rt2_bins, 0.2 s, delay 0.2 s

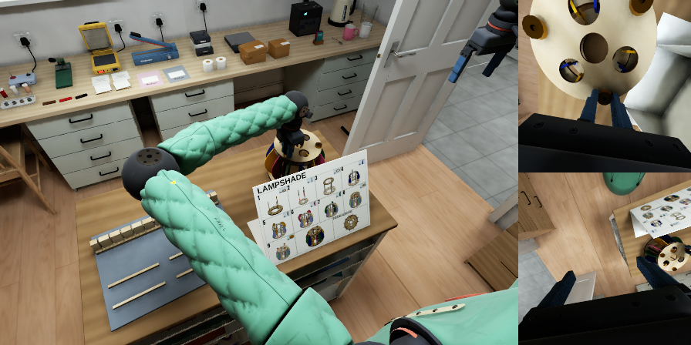R 630 -393 536, 0 0 -100, 0 100 0, 110. L 799 51 190, 0 0 -100, -99 -16 0, 23. Base. Camera 107 410 970, 61 -22 -76, -31 -95 3

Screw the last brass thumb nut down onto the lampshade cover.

0 128 128 128 128 128 128 0 128 128 128 127 129 50 227 128 128 128
